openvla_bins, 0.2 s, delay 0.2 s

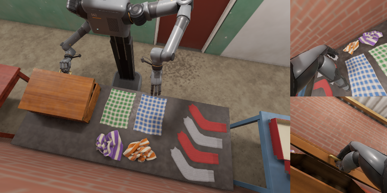R -686 -217 1201, 3 99 13, -7 13 -99, 0, tips 16 44 121, 24 52 124, 6 51 122, -13 48 119. L 55 -70 920, -2 39 92, -3 -92 39, 96, tips 17 13 122, 29 -106 123, 6 -107 125, -18 -107 121. Base. Camera 1999, 3 -39 -92

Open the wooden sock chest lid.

127 127 104 133 129 128 0 128 128 128 128 128 128 128 127 128 128 127 127 128 128 128 128 128 128 255 128 128 128 128 128 128 128 128 128 128 128 128 128 128 128
